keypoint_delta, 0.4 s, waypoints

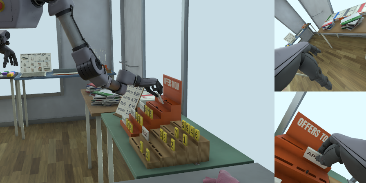R 108 341 1670, 50 85 17, 83 -53 18, 0, tips 14 38 124, 21 54 125, 5 53 125, -12 41 57, -27 39 53. L -837 201 2017, 0 100 0, -24 0 -97, 96, tips 15 12 123, 26 -105 124, 5 -106 125, -16 -106 122, -40 -102 103. Base. Camera 547, 0 19 98, 100 2 0

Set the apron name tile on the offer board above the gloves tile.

R457515577524483509514485507t507539477i498476488m500481488r500502498l500501498 L500500500500500500501500500 B500500500
